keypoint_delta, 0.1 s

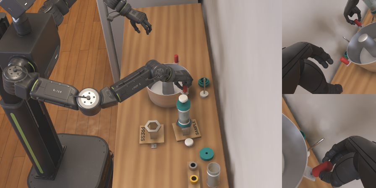R 60 1263 1232, 20 98 -2, 89 -18 41, 14, tips 13 26 104, 20 53 105, 5 52 105, -9 36 47, -18 35 43. L -110 1160 1509, 29 96 -3, -82 26 50, 42, tips 12 -12 104, 20 -66 105, 5 -67 105, -9 -34 55, -18 -33 50. Camera 2223, -8 72 69, 99 10 0

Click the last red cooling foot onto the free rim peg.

R500505500513497506489502495t501511497i499494498m500496498r500500500l501499501 L500500500497501503504499498t500500500i500500500m500501500r500500500l500500500
